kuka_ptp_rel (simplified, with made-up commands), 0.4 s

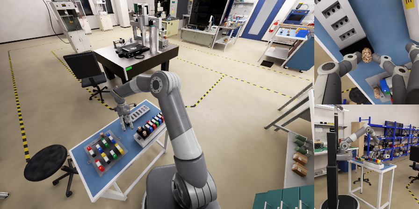R joints -8 47 34 88 -47 64 -153, 582 322 91, 0 0 -100, -99 -14 0, 19, tips 0 -21 175, 30 95 176, 0 20 178, -30 95 177. Torso joints 796. Base. Camera 21 146 810, 69 -10 -72, -14 -99 0

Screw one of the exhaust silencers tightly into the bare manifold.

PTP_REL {A1 -0.18, A2 0.41, A3 -0.14, A4 -0.40, A5 -0.10, A6 0.00, A7 -0.02}
GRIP(3.6)
